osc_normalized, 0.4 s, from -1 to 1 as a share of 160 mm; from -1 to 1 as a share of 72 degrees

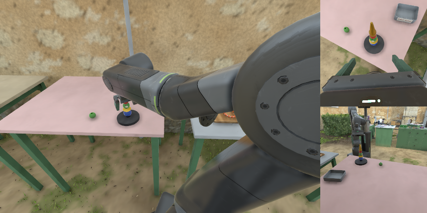R 310 339 169, 31 41 -86, 80 -60 0, 110. Base. Camera -90 35 510, 74 31 -59, 39 -92 0

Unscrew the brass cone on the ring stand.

[0.049, 0.056, 0.059, -0.008, 0.047, -0.126, -0.27, 0.000, 0.000, 0.000]
